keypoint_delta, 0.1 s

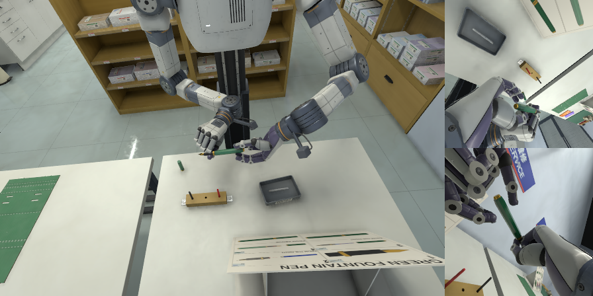R -123 562 433, -51 58 -64, -12 -78 -61, 0, tips 35 65 104, 20 42 64, 6 40 64, -10 38 59, -22 37 55. L -8 528 424, -99 8 8, -8 -100 1, 31, tips 15 -23 124, 23 -69 125, 6 -69 125, -10 -40 59, -22 -40 54. Base. Camera 755, -9 76 64, 99 11 0

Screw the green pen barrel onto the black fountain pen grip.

R500500500500500499500500499t496516479i499500501m500500500r500500500l501500500 L499501501500508475500487521t500498501i500500501m500500501r499500503l500499504 B500500500
